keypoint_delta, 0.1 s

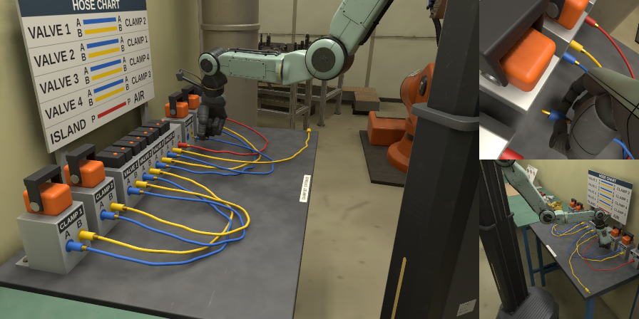R -120 419 1146, -23 90 -37, 21 42 88, 0, tips 22 47 127, 25 74 130, 8 55 74, -14 53 66. Base. Camera 462, 0 39 92, 100 0 0

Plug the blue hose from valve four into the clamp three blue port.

R500500500500500500500500500t503508496i500492496m500500501r500500500
